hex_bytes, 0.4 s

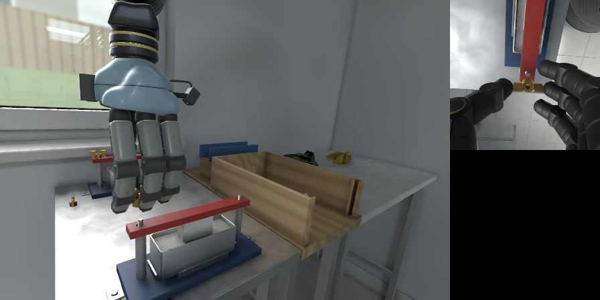R -119 133 310, 2 100 -4, 63 -4 -78, 40, tips 0 -28 176, 30 24 178, 0 35 178, -30 24 178. Camera 1147, 2 21 98, 100 -7 0

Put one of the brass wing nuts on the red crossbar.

81581989882F817801C338007F3808800800800800800800800800800
